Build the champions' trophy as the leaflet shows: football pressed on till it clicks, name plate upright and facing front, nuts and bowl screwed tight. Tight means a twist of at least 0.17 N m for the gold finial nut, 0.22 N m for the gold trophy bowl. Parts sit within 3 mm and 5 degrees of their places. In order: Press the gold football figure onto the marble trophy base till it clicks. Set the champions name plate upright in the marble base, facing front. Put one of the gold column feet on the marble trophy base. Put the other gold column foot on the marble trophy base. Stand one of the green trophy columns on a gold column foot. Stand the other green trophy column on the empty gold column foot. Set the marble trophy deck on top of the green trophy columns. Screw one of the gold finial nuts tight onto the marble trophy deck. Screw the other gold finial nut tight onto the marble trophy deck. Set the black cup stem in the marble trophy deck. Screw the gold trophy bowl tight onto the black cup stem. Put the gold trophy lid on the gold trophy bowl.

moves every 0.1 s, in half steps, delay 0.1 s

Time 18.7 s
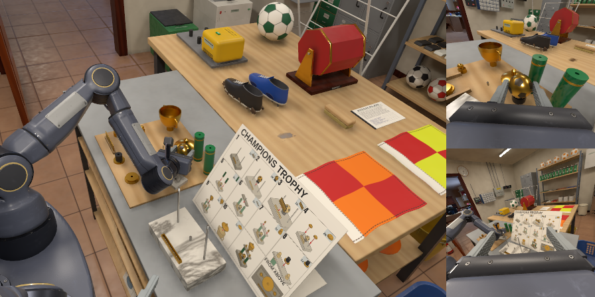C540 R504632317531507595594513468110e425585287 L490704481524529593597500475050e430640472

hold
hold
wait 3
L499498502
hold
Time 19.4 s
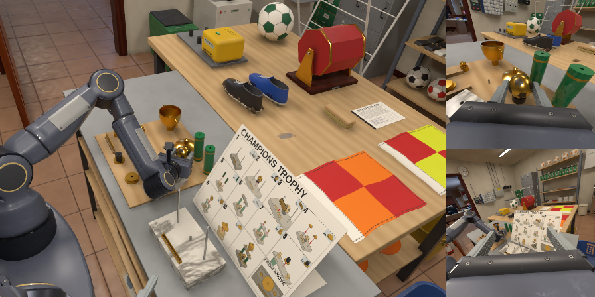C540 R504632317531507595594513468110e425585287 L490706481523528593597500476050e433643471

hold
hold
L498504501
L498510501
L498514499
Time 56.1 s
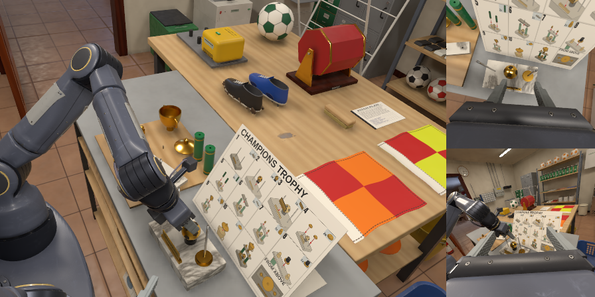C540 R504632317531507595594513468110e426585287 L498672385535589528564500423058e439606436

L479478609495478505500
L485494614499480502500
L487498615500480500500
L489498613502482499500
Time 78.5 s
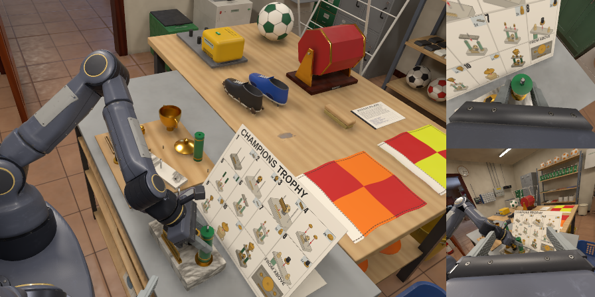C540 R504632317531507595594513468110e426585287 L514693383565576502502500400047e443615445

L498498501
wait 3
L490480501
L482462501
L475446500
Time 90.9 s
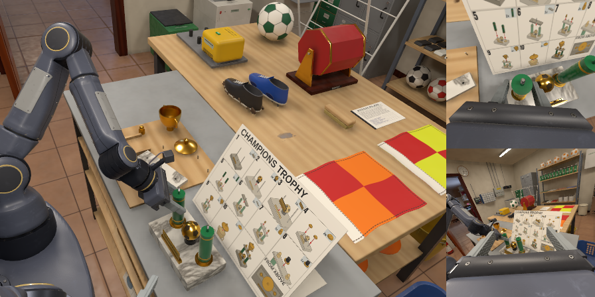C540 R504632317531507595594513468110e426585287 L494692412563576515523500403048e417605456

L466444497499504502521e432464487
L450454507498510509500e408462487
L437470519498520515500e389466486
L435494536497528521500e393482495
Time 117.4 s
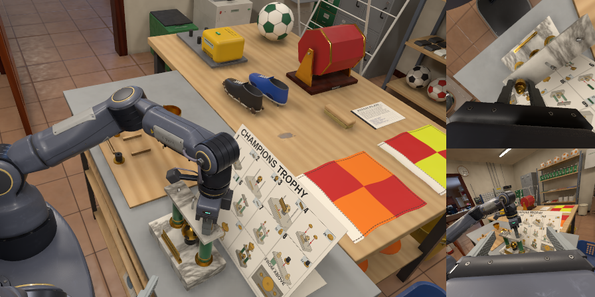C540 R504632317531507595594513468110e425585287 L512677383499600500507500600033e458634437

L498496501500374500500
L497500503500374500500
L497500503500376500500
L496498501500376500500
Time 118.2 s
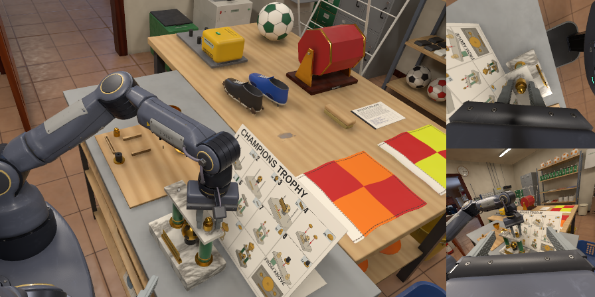C540 R504632317531507595594513468110e425585287 L512676383499600500401499484033e454623435

L497498503500378500500e492484494
L498498501500378500500
L498498501500376500500
L496498501500378500500
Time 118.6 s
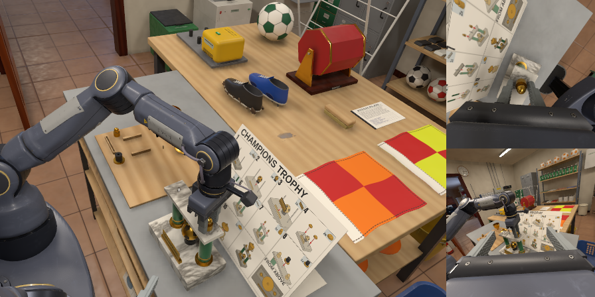C540 R504632317531507595594513468110e425585287 L512676383500600499449500414033e452619434

L496498501500376500500e494486493
L496498501500378500500
L496500501500378500500
L498498501502378499500
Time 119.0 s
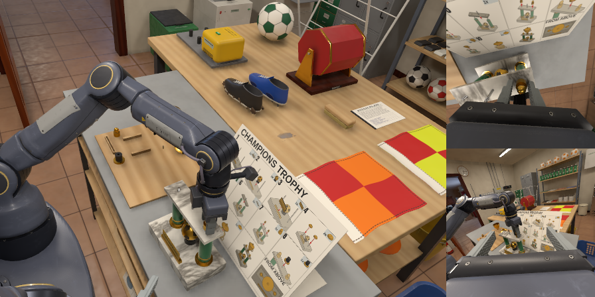C540 R504632317531507595594513468110e425585287 L512676383500600499534499406032e450615432

L496496499502376499500
L498498501500376500500
L496498501499376498500
L498498501500376500467
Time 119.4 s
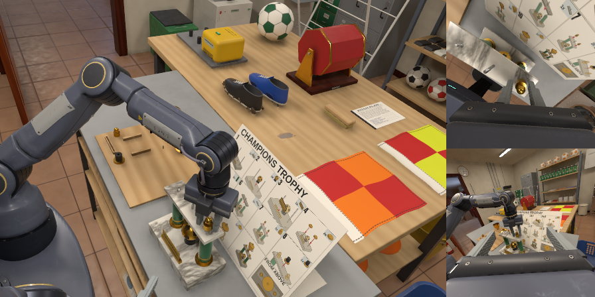C540 R504632317531507595594513468110e425585287 L512676383500600500595500468033e448610428

L496498501500378500500
L498498501500386500500
L496498501500426500500
L496498501500470500500
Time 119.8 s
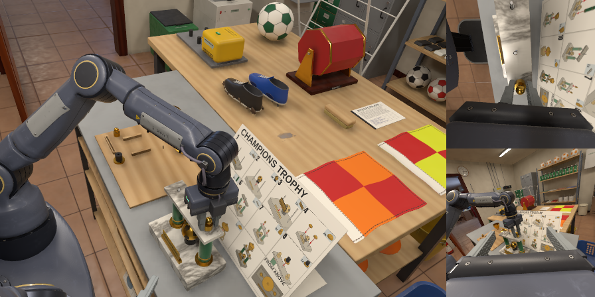C540 R504632317531507595594513468110e426585287 L512676383500600500587500549023e446606423

hold
hold
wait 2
L498498501500550500500
L498498501500598500500
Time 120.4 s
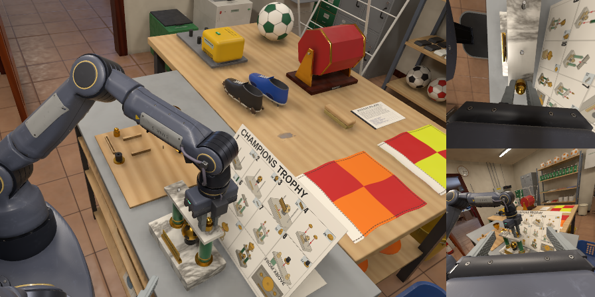C540 R504632317531507595594513468110e426585287 L512676383500600500586500551022e445606423

L498498501499620498500
L498498501499624498500
L496498501500624500500
L496498501500624500500
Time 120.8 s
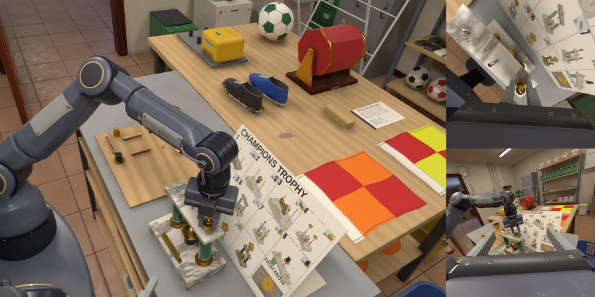C540 R504632317531507595594513468110e426585287 L512676383500600500595500468022e447609427

L496498501500624500500
L496498501500624500500
L496498501500624500500e514530521
L494498502500624500500
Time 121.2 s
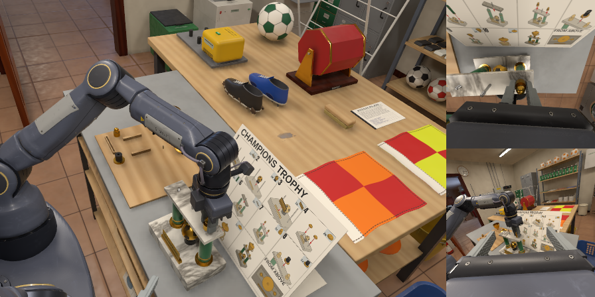C540 R504632317531507595594513468110e425585287 L512676383501600500535500406022e449614430

L494498502500624500500
L494498502501624502500
L495498503501624502500
L495498503501624502500
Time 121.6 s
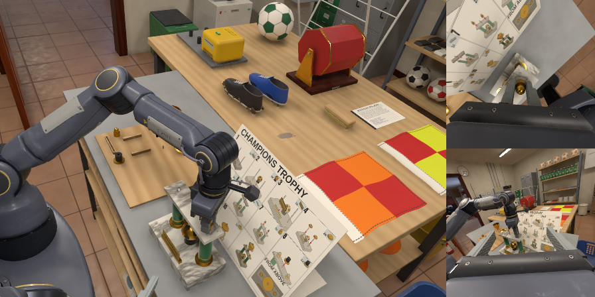C540 R504632317531507595594513468110e425585287 L512677383500600500448500414022e452619434

L495498503500622500500
L495498503500624500500
L497500503501622502500
L497500503501622502500
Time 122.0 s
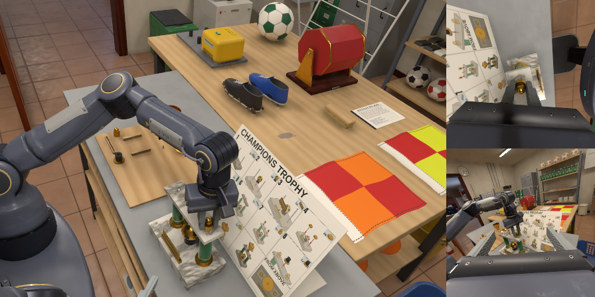C540 R504632317531507595594513468110e425585287 L512677383500600499401500486022e454624436

L497500503500622500500
L497500503500624500500
L497500503500624500500
L497500503500622500500e511524503
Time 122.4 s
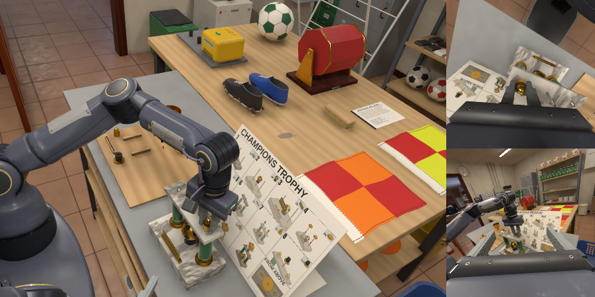C540 R504632317531507595594513468110e425585287 L512677383500600500426500568022e455628437

L497500503500624500500
L497500503500622500511
L497500503500622500500
L497500503500616500500
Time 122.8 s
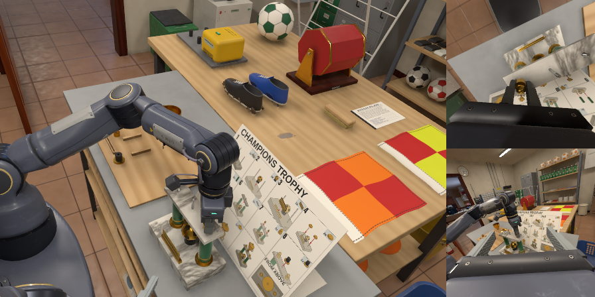C540 R504632317531507595594513468110e426585287 L512677383500600500506500600022e457632437

L497500503500576500500
hold
hold
hold
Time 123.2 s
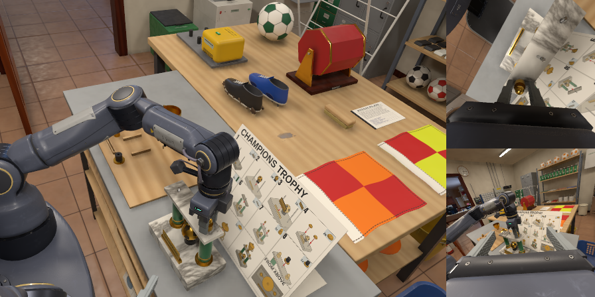C540 R504632317531507595594513468110e426585287 L512677383500600500548500588033e458634438

hold
hold
L496498501500452500500
L496496501500402500500e496492499
L496496499502376499500
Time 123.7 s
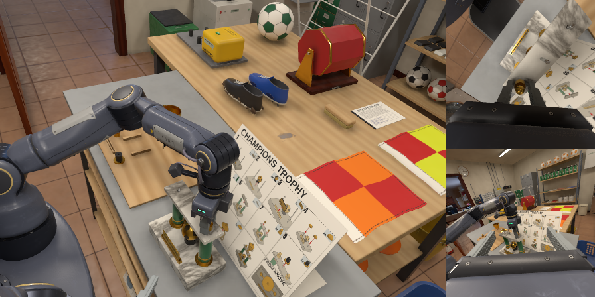C540 R504632317531507595594513468110e426585287 L512677383499600500527500596033e458633437

L496496499500378500500
L498498499499376498500
L496498501499376498500
L496498499500376500500
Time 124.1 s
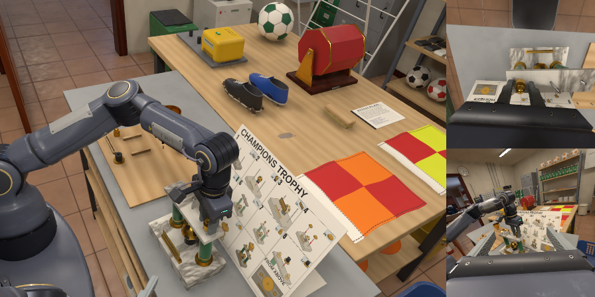C540 R504632317531507595594513468110e425585287 L511677383500600500443500582033e456630437

L498498501500378500500e495486497
L498498501500376500500
L498498501500376500500
L498498499500374500500
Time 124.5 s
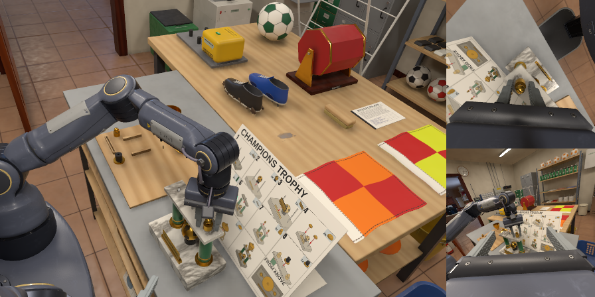C540 R504632317531507595594513468110e426585287 L511677383499600500400499507033e455626436

L498498499499378498500
L498498501499376498500
L498498501500376500500
L498498501500376500500
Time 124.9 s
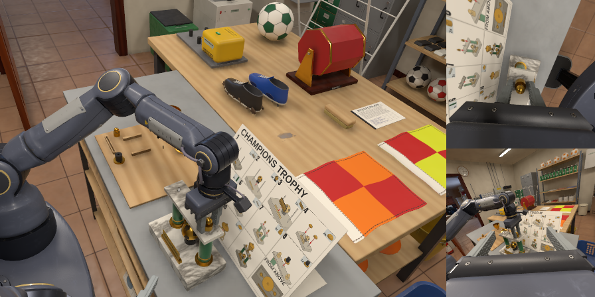C540 R504632317531507595594513468110e426585287 L512676383500600500431500428033e453621435

L498498501500376500500
L497498503500378500500
L496498501499378498500e491482490
L496498501502376499500
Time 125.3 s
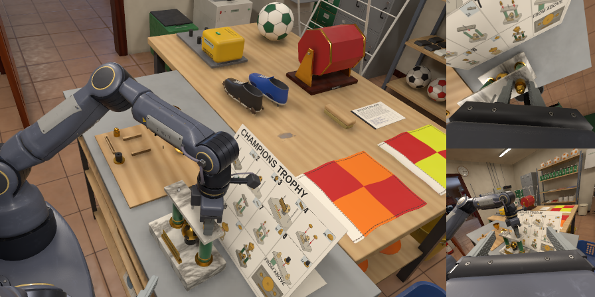C540 R504632317531507595594513468110e426585287 L512676383500600500513500401033e451616432

L498498501500376500500
L498498501500376500500
L497498503500374500500
L496498501500376500500
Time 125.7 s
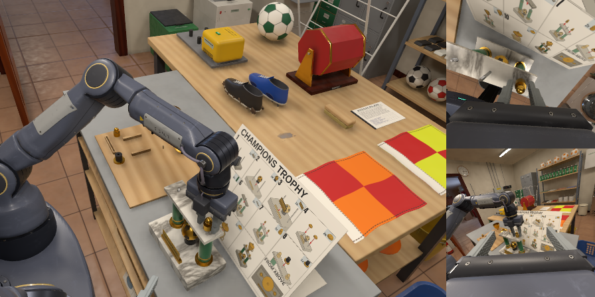C540 R504632317531507595594513468110e425585287 L512677383500600500585500448033e449612429

L498498501500378500467
L498500501500378500500
L497498503502384499500
L496498501502426499500
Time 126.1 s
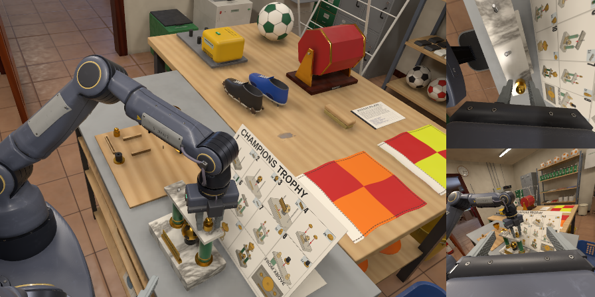C540 R504632317531507595594513468110e426585287 L512677383500600500595500533031e446608425

L496498501500470500500
hold
hold
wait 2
L498498501500550500500
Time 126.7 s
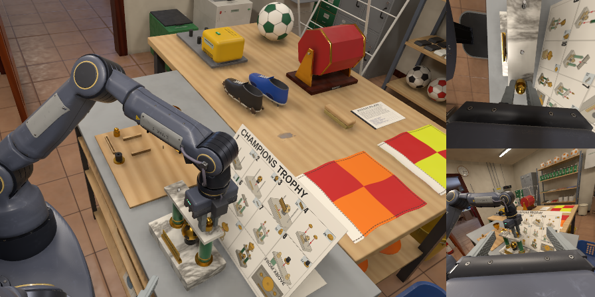C540 R504632317531507595594513468110e426585287 L512677383500600501585500553022e445606423

L498498501500598500500
L498498501500622500500
L496498499500622500500
L496498499498624501500
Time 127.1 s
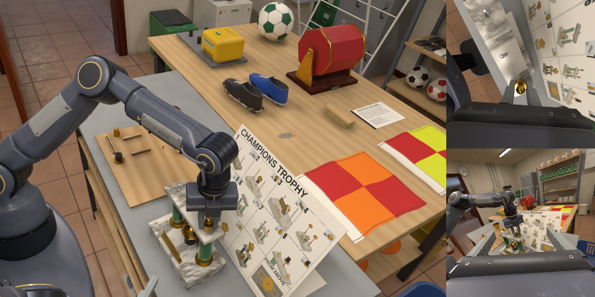C540 R504632317531507595594513468110e426585287 L512677383500600501600500500022e447609426

L496498499498624501500
L496498499500624500500
L496498499500618500500
L496498499498590501500
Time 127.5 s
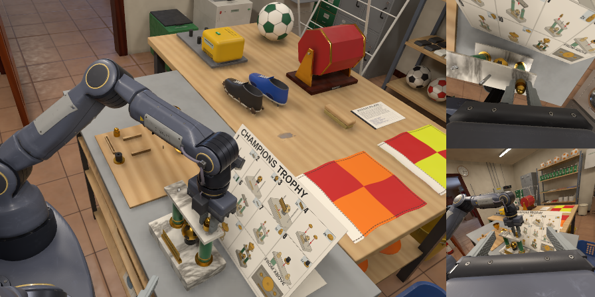C540 R504632317531507595594513468110e425585287 L512677383500600500563500422022e449613430

L496498499498560501500
L496498501500544500500
L496498501500542500500
L496498501500540500500
